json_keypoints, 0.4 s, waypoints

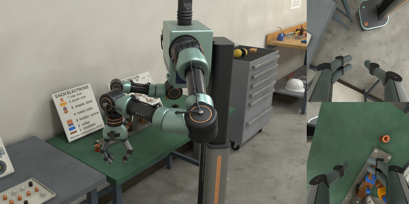R 372 -285 151, -1 1 -100, 97 -26 -1, 44, tips 0 -31 145, 12 30 146, -12 30 146. L 344 364 314, -1 -2 -100, -97 25 1, 29, tips 0 24 145, 12 -22 146, -12 -22 146. Base. Camera 269 1406 940, -5 -93 -36, -100 6 -1
{"right": {"points": [373.1, -285.9, 270.7, 341.1, -277.0, 151.0, 402.7, -293.5, 150.3], "thumb": [0.0, -31.0, 144.8], "index": [11.5, 30.2, 146.4], "middle": [-11.5, 29.6, 146.2]}, "left": {"points": [345.6, 367.0, 434.1, 320.3, 370.7, 314.3, 367.8, 358.3, 314.0], "thumb": [0.0, 23.9, 145.1], "index": [11.5, -22.3, 146.5], "middle": [-11.5, -22.3, 146.3]}, "base": [0.0, 0.0, 0.000]}

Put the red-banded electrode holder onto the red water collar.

{"right": {"points": [496.3, -261.3, 184.2, 464.6, -252.5, 64.3, 527.9, -269.0, 64.2], "thumb": [0.0, -31.5, 144.7], "index": [11.5, 30.9, 146.4], "middle": [-11.5, 30.9, 146.4]}, "left": {"points": [345.1, 366.2, 434.4, 319.3, 370.0, 314.6, 367.7, 357.4, 314.2], "thumb": [0.0, 24.2, 145.3], "index": [11.5, -22.8, 146.3], "middle": [-11.5, -22.4, 146.2]}, "base": [-0.1, -0.1, 0.000]}
